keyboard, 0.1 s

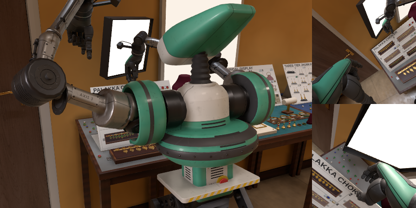R -115 320 1368, 10 98 -15, -51 18 84, 36, tips 15 21 124, 21 72 125, 4 72 125, -12 73 122, -27 75 109. L -238 134 959, 0 100 0, 40 0 -92, 72, tips 15 12 123, 15 -105 124, 6 -43 75, -10 -40 66, -22 -39 59. Base. Camera 600, 1 31 95, 100 -2 0

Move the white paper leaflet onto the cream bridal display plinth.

R> d2 f7 s4
